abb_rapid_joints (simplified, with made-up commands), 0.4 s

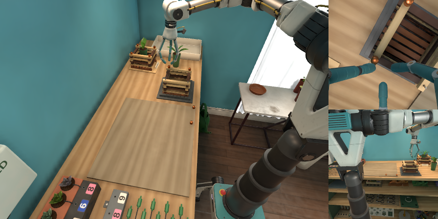R joints 110 74 -121 96 94 -78 -65, 516 -540 173, 0 0 -100, 7 100 0, 30, tips 0 -22 199, 19 11 199, -19 11 199. Torso joints 479. Base. Camera 461 407 721, 5 -70 -71, -99 -10 3
MoveAbsJ [110.0,73.7,-120.7,96.3,93.9,-77.9,-65.1], v10, fine, tool0;
g_MoveTo 30.2;
Set_thumb [0.0,-21.6,199.5];
Set_index [18.6,10.8,199.1];
Set_middle [-18.7,10.5,199.1];
Set_torso [479.5];
Set_base [0.0,0.0,0.0];

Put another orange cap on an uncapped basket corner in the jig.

MoveAbsJ [110.4,73.8,-119.9,101.0,93.1,-78.7,-60.2], v60, fine, tool0;
g_MoveTo 30.3;
Set_thumb [0.0,-21.6,199.4];
Set_index [18.7,10.7,199.1];
Set_middle [-18.8,10.5,199.0];
Set_base [0.1,-0.1,0.0];
